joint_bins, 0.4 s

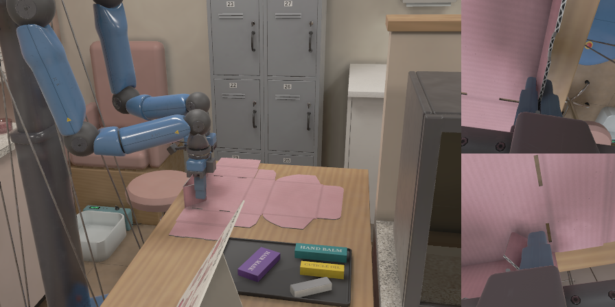R joints -20 6 95 0 -102 21, 443 -83 44, -1 0 -100, -2 -100 0, 0. L joints -22 -1 103 0 -102 -69, 400 83 47, 0 0 -100, -100 2 0, 7. Torso joints 818. Base. Camera 857 -1396 730, -22 90 -38, 97 22 -3

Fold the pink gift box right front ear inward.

115 130 125 135 118 142 0 128 128 128 128 128 128 0 128 128 128 128
